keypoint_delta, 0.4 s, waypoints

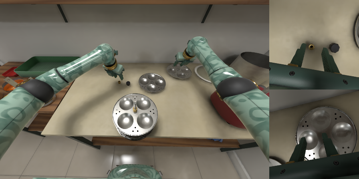R 326 394 576, -1 89 46, 100 1 1, 39. L -107 408 452, 14 95 28, 90 -1 -45, 40. Base. Camera 469, 0 77 64, 100 0 0

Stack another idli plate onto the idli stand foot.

R529504504506499505506498500 L500500500 B500500500
